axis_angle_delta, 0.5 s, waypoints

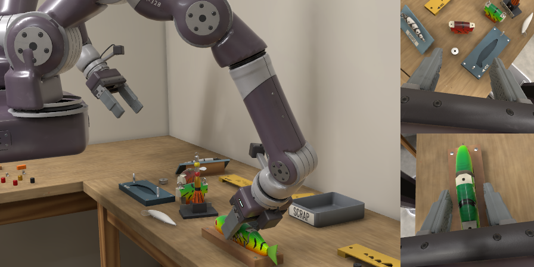R 399 -222 44, -7 71 -70, 100 9 0, 48. L 370 352 200, 41 -57 -71, -82 -58 -1, 71. Base. Camera -142 -1259 446, 40 90 -18, 91 -41 -3

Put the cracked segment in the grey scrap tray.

right position: 0.0 -0.1 -0.2; rotation: -0.60 -0.62 -0.50 0.2; gripper: 0.8
left position: 0.0 0.0 0.0
base: 0.0 0.0 0.0
